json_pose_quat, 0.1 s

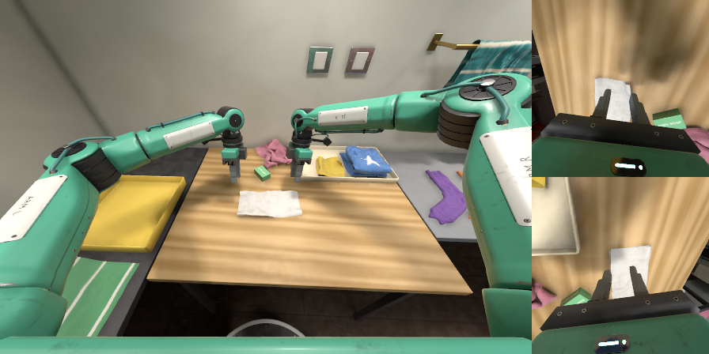R 631 -110 873, -28 8 -96, -94 -21 26, 35. L 615 112 884, -27 -1 -96, 96 -11 -27, 35. Base. Head 0 43. Camera 139 0 1334, 73 0 -69, 0 -100 0
{"right": {"position": [0.631, -0.110, 0.873], "rotation": [0.058, 0.767, -0.625, -0.135], "gripper": 0.035}, "left": {"position": [0.615, 0.112, 0.884], "rotation": [0.088, -0.737, -0.662, 0.104], "gripper": 0.035}, "base": [0.000, 0.000, 0.000], "head": [0.001, 0.752]}

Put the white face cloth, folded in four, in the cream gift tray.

{"right": {"position": [0.630, -0.110, 0.881], "rotation": [0.040, 0.790, -0.603, -0.106]}, "left": {"position": [0.617, 0.116, 0.893], "rotation": [0.066, -0.752, -0.651, 0.083]}}
